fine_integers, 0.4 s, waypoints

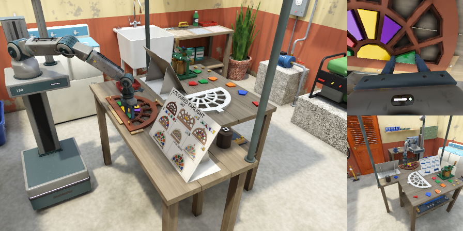R 537 472 35, 0 0 -100, 98 20 0, 53. Base. Camera 1819 7 870, -73 44 -53, 50 86 3
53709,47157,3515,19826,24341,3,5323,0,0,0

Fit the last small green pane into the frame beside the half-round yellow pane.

53781,47143,2924,19774,24273,-17,6823,-2,0,-5
